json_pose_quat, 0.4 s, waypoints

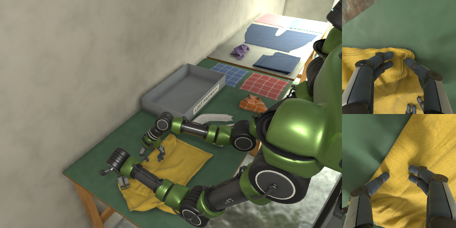R 665 29 27, 0 0 -100, -71 -71 0, 41, tips 0 -29 145, 12 28 147, -12 28 147. L 687 217 27, 0 0 -100, 87 -50 0, 24, tips 0 21 146, 12 -20 147, -12 -20 147. Base. Camera 39 663 1004, 48 -61 -62, -80 -59 -4
{"right": {"position": [0.665, 0.029, 0.027], "rotation": [0.001, 0.924, -0.382, -0.002], "gripper": 0.041, "thumb": [0.000, -0.029, 0.145], "index": [0.012, 0.028, 0.147], "middle": [-0.012, 0.028, 0.147]}, "left": {"position": [0.687, 0.217, 0.027], "rotation": [0.000, 0.865, 0.501, 0.000], "gripper": 0.024, "thumb": [0.000, 0.021, 0.146], "index": [0.012, -0.020, 0.147], "middle": [-0.012, -0.020, 0.147]}, "base": [0.000, 0.000, 0.000]}

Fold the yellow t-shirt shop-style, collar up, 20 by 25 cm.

{"right": {"position": [0.665, 0.029, 0.017], "rotation": [0.000, 0.924, -0.382, -0.002], "thumb": [0.000, -0.030, 0.145], "middle": [-0.012, 0.028, 0.146]}, "left": {"position": [0.687, 0.231, 0.018], "rotation": [0.000, 0.866, 0.501, 0.001], "gripper": 0.023}}
